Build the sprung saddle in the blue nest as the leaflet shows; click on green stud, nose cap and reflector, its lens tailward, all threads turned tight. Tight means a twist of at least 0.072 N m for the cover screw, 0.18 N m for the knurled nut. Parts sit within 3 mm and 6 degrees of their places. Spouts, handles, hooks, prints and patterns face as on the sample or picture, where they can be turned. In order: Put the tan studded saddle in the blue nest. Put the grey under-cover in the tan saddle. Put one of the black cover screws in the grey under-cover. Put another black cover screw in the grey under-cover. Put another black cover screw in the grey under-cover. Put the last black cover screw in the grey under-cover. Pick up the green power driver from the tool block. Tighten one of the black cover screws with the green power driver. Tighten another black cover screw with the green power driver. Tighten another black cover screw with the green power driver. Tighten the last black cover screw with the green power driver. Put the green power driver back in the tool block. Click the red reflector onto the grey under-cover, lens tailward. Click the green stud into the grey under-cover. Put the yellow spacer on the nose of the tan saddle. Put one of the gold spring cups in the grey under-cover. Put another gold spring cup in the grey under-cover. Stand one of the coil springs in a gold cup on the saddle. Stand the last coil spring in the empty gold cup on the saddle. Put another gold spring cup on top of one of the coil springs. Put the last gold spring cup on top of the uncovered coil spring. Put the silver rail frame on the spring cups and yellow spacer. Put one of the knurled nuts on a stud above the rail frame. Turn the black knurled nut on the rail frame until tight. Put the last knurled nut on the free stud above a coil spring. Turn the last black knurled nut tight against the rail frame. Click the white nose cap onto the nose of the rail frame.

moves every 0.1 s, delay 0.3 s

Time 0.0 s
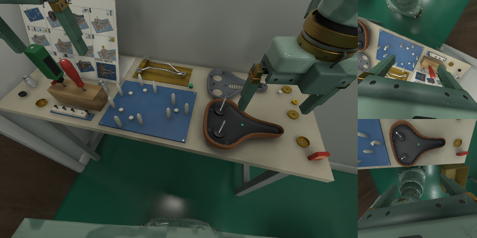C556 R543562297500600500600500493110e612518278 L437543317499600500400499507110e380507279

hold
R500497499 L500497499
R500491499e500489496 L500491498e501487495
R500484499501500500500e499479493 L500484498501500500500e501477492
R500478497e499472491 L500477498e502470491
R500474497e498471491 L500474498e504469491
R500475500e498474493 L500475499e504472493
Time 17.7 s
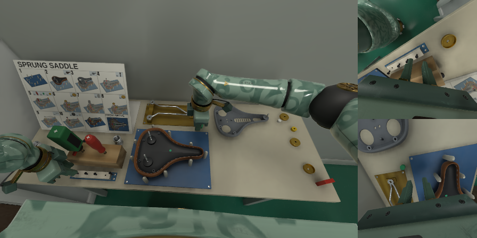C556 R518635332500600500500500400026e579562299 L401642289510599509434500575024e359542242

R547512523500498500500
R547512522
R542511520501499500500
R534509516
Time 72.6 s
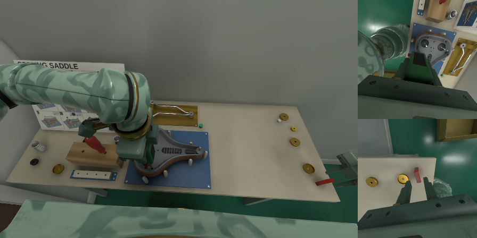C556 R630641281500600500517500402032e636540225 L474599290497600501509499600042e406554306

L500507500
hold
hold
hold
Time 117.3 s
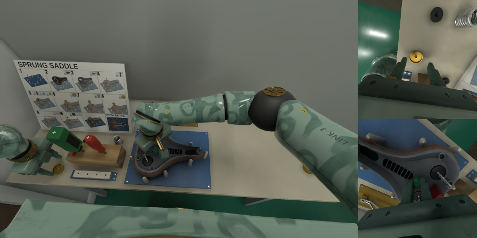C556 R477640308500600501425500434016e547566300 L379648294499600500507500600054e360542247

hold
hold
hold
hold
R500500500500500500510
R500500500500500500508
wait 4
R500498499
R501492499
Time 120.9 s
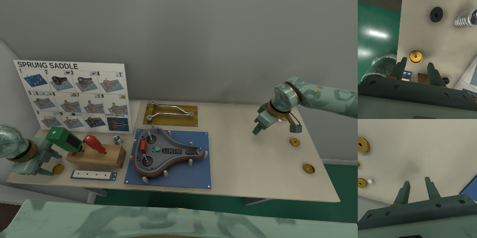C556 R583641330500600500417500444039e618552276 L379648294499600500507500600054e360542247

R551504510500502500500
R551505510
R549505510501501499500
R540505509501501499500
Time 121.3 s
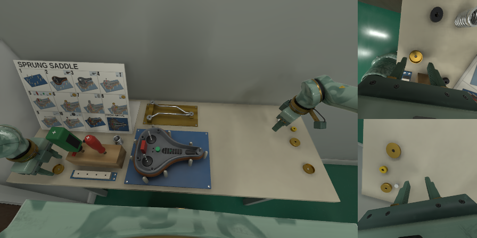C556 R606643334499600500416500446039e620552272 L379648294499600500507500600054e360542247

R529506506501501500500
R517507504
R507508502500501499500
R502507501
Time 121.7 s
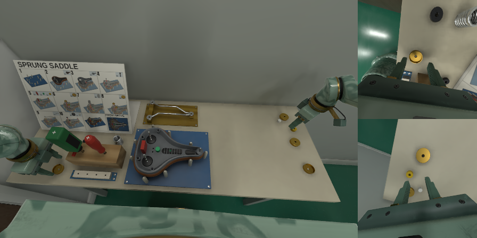C556 R625645338500600500415500448039e618555274 L379648294499600500507500600054e360542247

R500504501
R500502500
hold
hold
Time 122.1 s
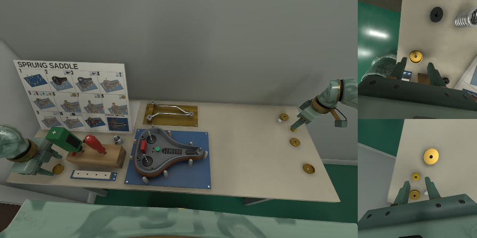C556 R628648339500600500414500448039e615558276 L379648294499600500507500600054e360542247

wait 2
R502504499
R503509498500500501500
R503512499
R502511500
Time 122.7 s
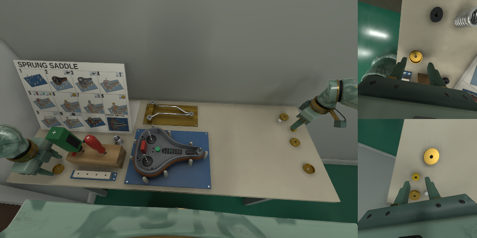C556 R628649339500600500414500448039e615559276 L379648294499600500507500600054e360542247

R501510500
R501507500
R500504500
R499502499
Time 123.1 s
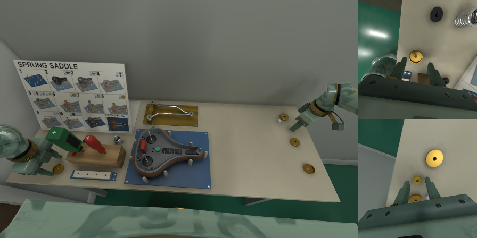C556 R629653339499600500414499448039e612562278 L379648294499600500507500600054e360542247

R500501499
hold
hold
R500500500500500500478
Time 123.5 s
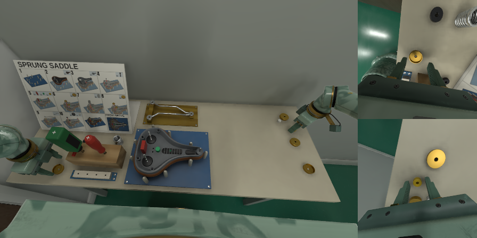C556 R629655339499600500414500448039e611564279 L379648294499600500507500600054e360542247

hold
hold
hold
hold
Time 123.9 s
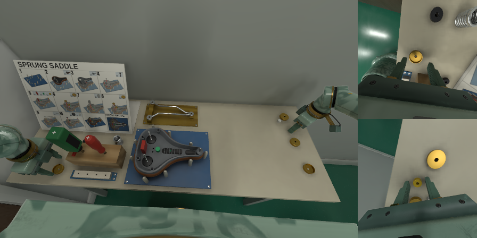C556 R629656339500600500414500448039e610564279 L379648294499600500507500600054e360542247

hold
R500498500
R500491500500500500495
R497484498
R482481494
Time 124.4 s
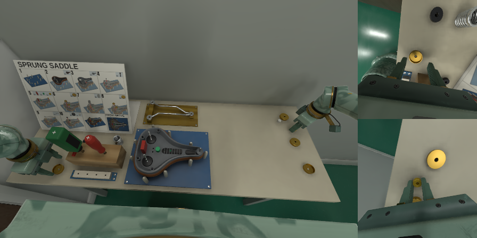C556 R629656339500600500414500448021e610564279 L379648294499600500507500600054e360542247

R466482489
R455484486500500500500
R451487484
R450489484499500500500
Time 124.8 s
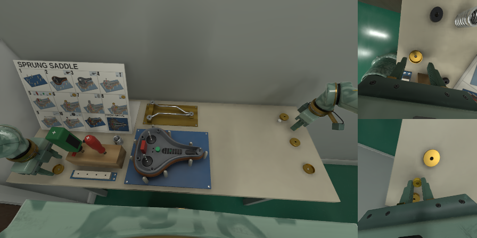C556 R626650338500600500414500448021e616559275 L379648294499600500507500600054e360542247

R450489485
R450489485
R450488485
R450488485
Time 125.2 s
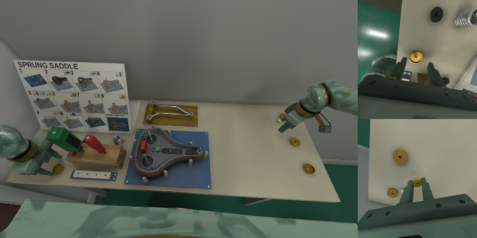C556 R606644332500600501414501448021e622553270 L379648294499600500507500600054e360542247

R451489485
R450489485
R450488485e488498517
R451488485
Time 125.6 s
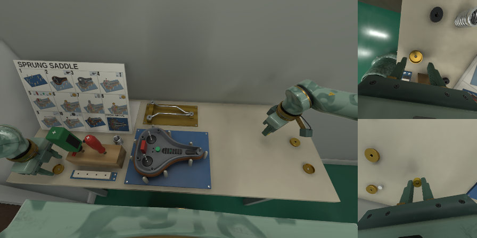C556 R585639325500600501414500448021e621552271 L379648294499600500507500600054e360542247

R452489484499500499500
R451489485
R451489485
R451489485
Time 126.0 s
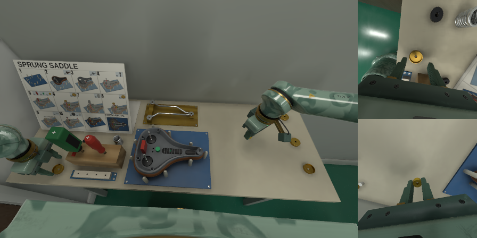C556 R563634319499600501414500449021e617551277 L379648294499600500507500600054e360542247

R452489485
R452489485
R453489486
R461492488
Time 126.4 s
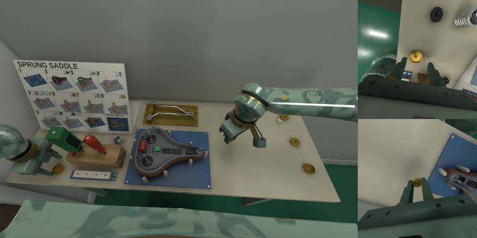C556 R541629312500600500414501449021e606552287 L379648294499600500507500600054e360542247

R471496491
R483502495
R492506498
R497507499
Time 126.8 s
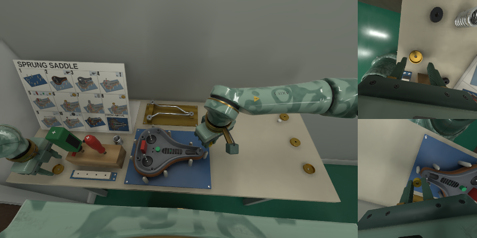C556 R522625307500600500414501449021e592554296 L379648294499600500507500600054e360542247

R499505499
hold
hold
hold
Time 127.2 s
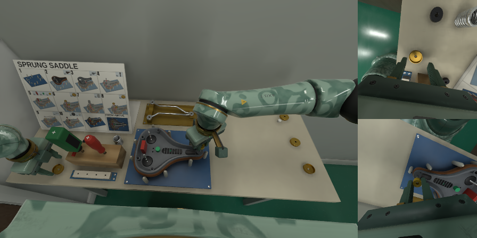C556 R517627305500600500414500449021e588556298 L379648294499600500507500600054e360542247

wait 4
R501504500
R501508501
R500509501
R500509500
R500510500
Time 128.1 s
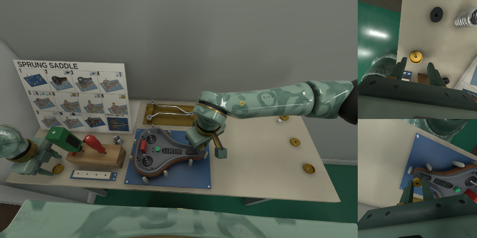C556 R517628305500600500414500449021e587557297 L379648294499600500507500600054e360542247

R500511500
R500510499
R500509499
R500506500
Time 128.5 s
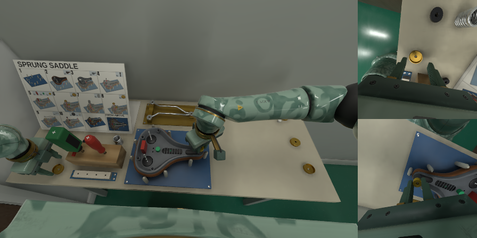C556 R517633305500600500414500449021e587559297 L379648294499600500507500600054e360542247

R500503500
R500501500
hold
hold
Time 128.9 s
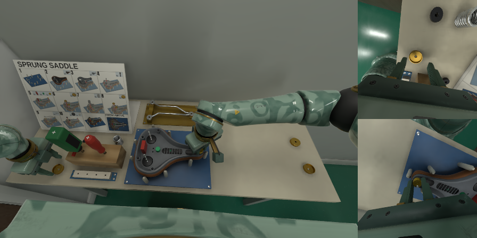C556 R517637305500600500414500449021e586561296 L379648294499600500507500600054e360542247

R500500500500500500510
R500500500500500500508
hold
hold
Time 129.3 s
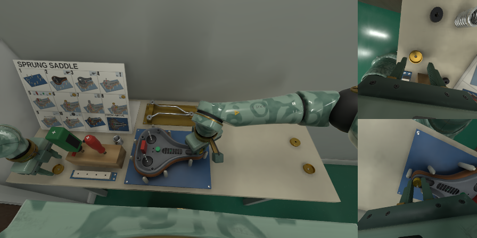C556 R517637305500600500414500448022e586562296 L379648294499600500507500600054e360542247

R500498499 L500500499
R500492499 L501504498
R502483500500500500526 L501509496500500499500
R507472499 L501511496
R514466497 L500511497
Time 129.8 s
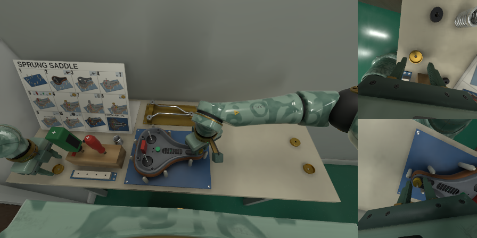C556 R517637305500600500414500448029e586562296 L379648294499600500507500600054e360542247

R530478496 L500509498
R544496495 L500507499
R551508494 L501504500
R551512494 L501502500
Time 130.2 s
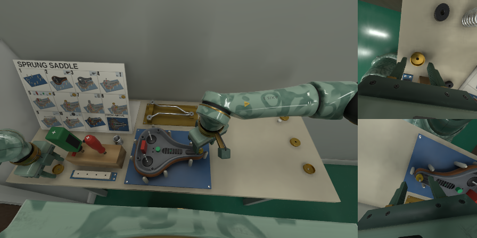C556 R520626305500600501414500449055e591555297 L379652293500600500507500600054e360544248

R550513494 L500501500
R550512493 L500500500501500500479
R550512493
R550512494
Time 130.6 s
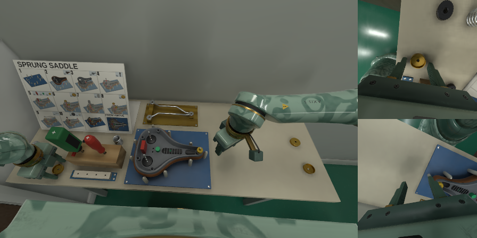C556 R540627303500600500414500449055e608552286 L379655293500600500507500600054e360546249

R550512495
R550512494
R550512494 L500500500500500500493
R550512494501500500500 L500498500500500500504
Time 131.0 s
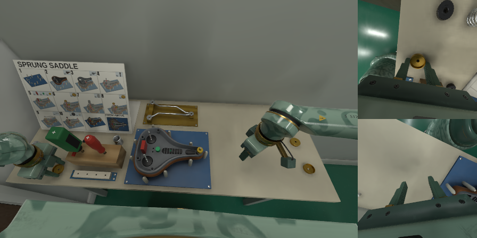C556 R562633300500600500414500448055e622551270 L379655293500600500507500600038e360546249

R550512494 L500491500
R550512494 L500481499
R550512495 L500467499
R549512495 L500455499
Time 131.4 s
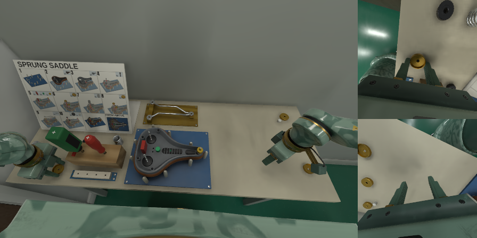C556 R584638298500600500414500448055e631548254 L379655293500600500507500600038e360545248

R549511495 L500448500499500500500
R547511494 L500446499
R538509495 L499446499
R528506497 L499446499
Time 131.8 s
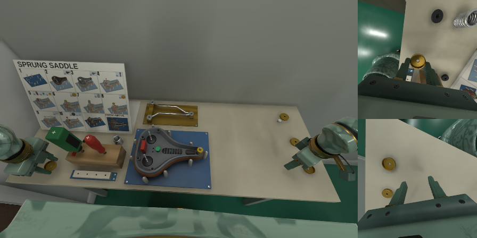C556 R605644295500600500414500448055e634546243 L379641293499600501507499600038e359537243

R518504498 L500446500e503480478
R511502499 L500446500
R507501499 L502447500
R505501499 L507451501499499500500
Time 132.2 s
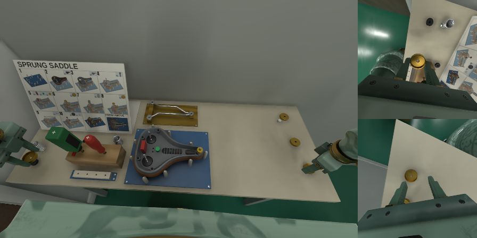C556 R622648293500600500414500448055e635545239 L379618293499600500506500600038e360524234

L524466506
R501500500 L542485511
L551497513
L553502512
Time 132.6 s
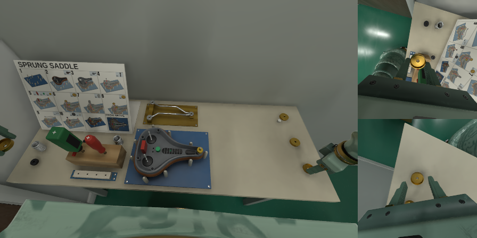C556 R626649293500600500414500448055e635545239 L380595293499600500506500600038e362517227

L554503510
L553503508
L553503506e513557551
L554503505500499500500e521549555
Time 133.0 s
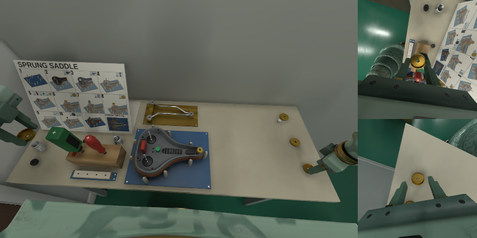C556 R626649293500600500414500448055e635545239 L400592298499600500505500600038e360526240

L554503502499499500500
L554503499
L553502497
L554502496
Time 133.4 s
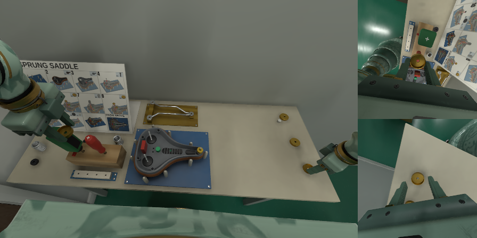C556 R626649293500600500414500448055e635545239 L424593302499600500505500600038e365549262

L554503494
L552505493e546510540
Re500498502 L544515494500499499500e541519526
L534528495e532529510
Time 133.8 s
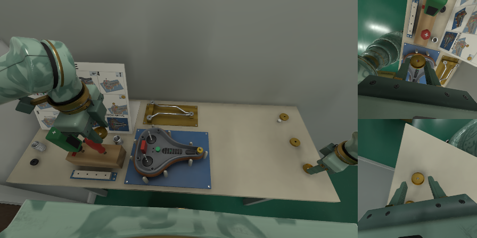C556 R626649293500600500414500448055e635545239 L447594301499600500505500600038e380557285

L520541496e518539492
L506546498500499499500e505542478
L500541499e499536476
L498530500e499526480
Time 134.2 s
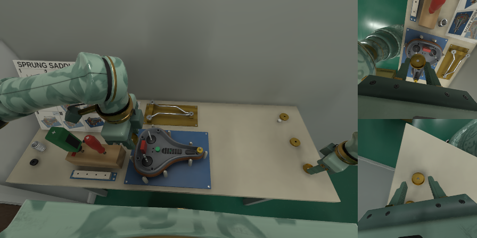C556 R626649293500600500414500448055e635545239 L467601299499600500505500600038e397565297

L498519500
L499512500
L499507500
L500504500
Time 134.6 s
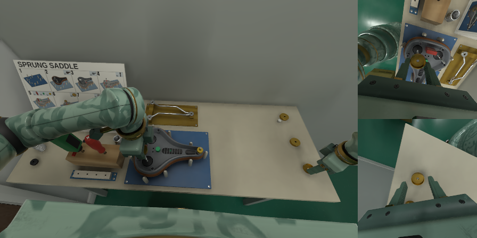C556 R626649293500600500414500448055e635545239 L469618298499600500504500600038e399579289

hold
hold
hold
hold
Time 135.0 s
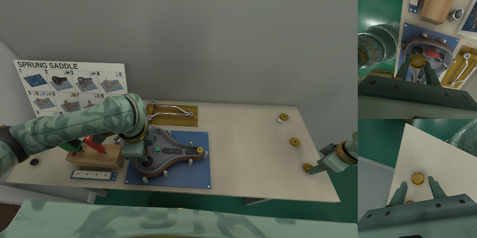C556 R626649293500600500414500448055e635545239 L468622298499600500504500600038e399582286

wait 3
L500503499
L501507498
L501509498
L501509499
L500509500
L500511500
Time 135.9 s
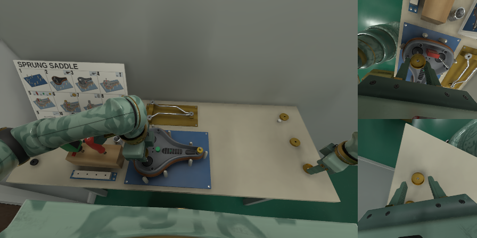C556 R626649293500600500414500448055e635545239 L468623298499600500504500600038e399583285

L500517500
L500523500e502517482
L499522500
L499518500
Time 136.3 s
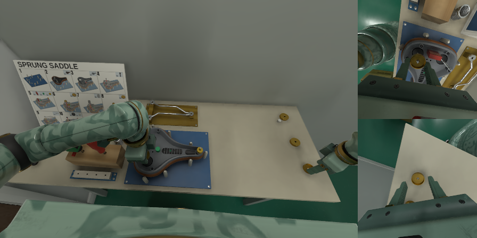C556 R626649293500600500414500448055e635545239 L469628298499600500504500600038e400586283

L500513500
L500508500
L500505500
hold
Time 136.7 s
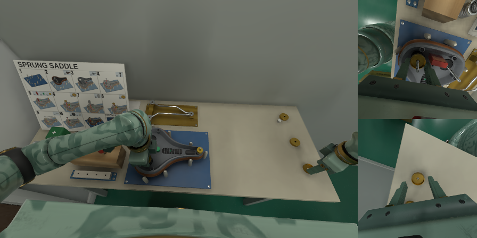C556 R626649293500600500414500448055e635545240 L468637298499600500504501600038e401592277

L500501500
hold
hold
hold
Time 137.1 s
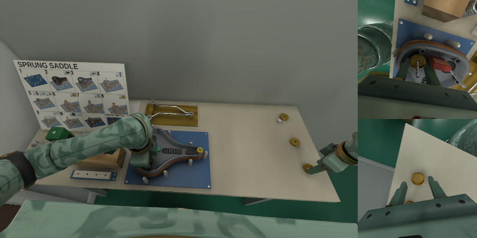C556 R626649293500600500414500448055e635545240 L468640298499600500504500600038e401593275

L500499500500499499510
L500499500500499499503
R500503499 L499496499500500500500
R500509498 L499488499
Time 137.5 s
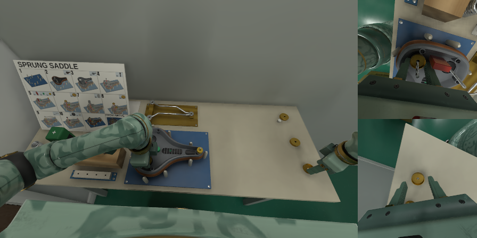C556 R626649293500600500414500448055e635545240 L469640298499600500504500600040e401593275

R501513498 L500474499500500500509
R501512499 L500460500
R500509500 L499451499
R500506500 L499448499499501501500e498463534
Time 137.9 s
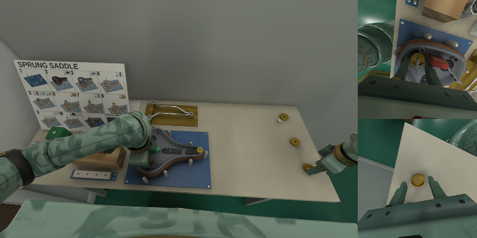C556 R626652292500600500414500448055e635545240 L469636298500600500503500600043e401592276

R500503500 L495447499e496459531
L489449501e490456524
R500499499500500500478 L478454502e480458511
L467462504500499501500e470465496
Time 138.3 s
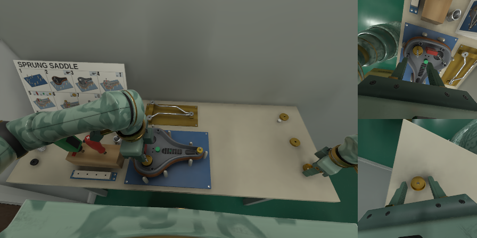C556 R627655292500600500414500448055e634547243 L468615298500600500504500600050e399580288

L464472505500495500500
L468482505499488500500
R500500500 L470489505499483501500
R500500500500500500495 L469492505500482501500
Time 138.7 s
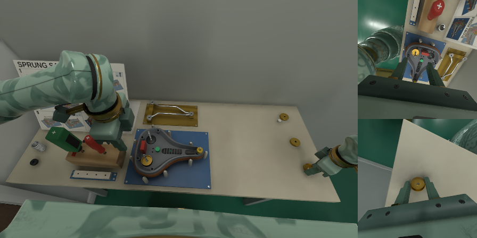C556 R627655292500600500414500448037e634547242 L458597300499600501502499600050e391563293

R500495500 L467493505500482500500
R499487500500499500500 L464495505500482500500
R488482502500497500500 L461496506500481500500
R470482504500494500500 L458497506500481500500
